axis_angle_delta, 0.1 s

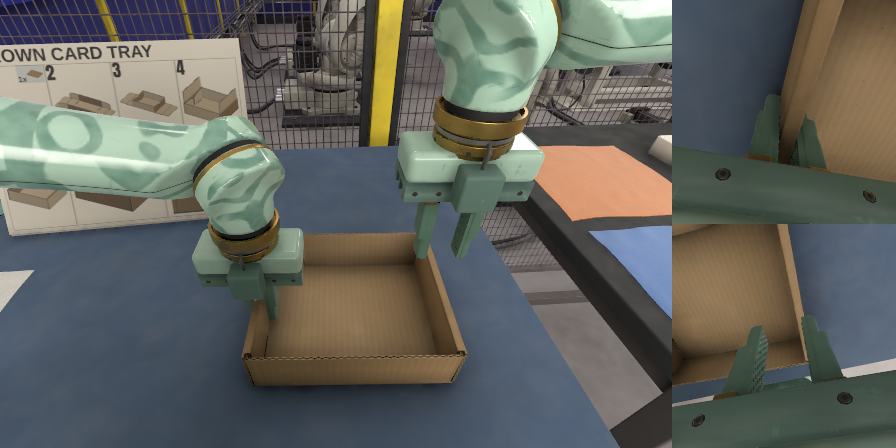R 511 -131 137, 0 1 -100, -3 -100 -1, 31. L 521 75 23, 1 0 -100, -4 -100 0, 9. Base. Head -3 40. Camera 257 -5 383, 77 -4 -64, -5 -100 0

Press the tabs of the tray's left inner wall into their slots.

right position: 0.1 0.0 -0.1
left position: 0.0 0.1 -1.4; rotation: 0.94 0.32 -0.13 0.1; gripper: 0.0
base: 0.0 0.0 0.0
